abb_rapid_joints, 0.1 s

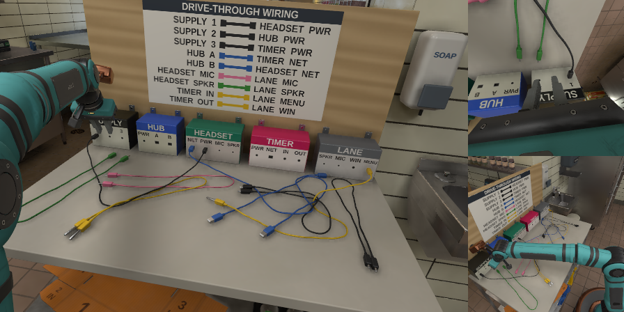R joints -5 12 83 -7 55 13, 895 52 105, 50 -5 -86, 9 100 0, 23. Base. Camera -27 -227 490, 88 -14 -46, -12 -99 6
MoveAbsJ [-5.0,12.3,83.3,-6.5,54.5,12.7], vmax, fine, tool0;
g_MoveTo 22.7;
Set_base [0.0,0.0,0.0];

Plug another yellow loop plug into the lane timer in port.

MoveAbsJ [0.2,8.3,88.6,1.7,52.8,-3.6], vmax, fine, tool0;
Set_base [0.0,0.1,0.0];
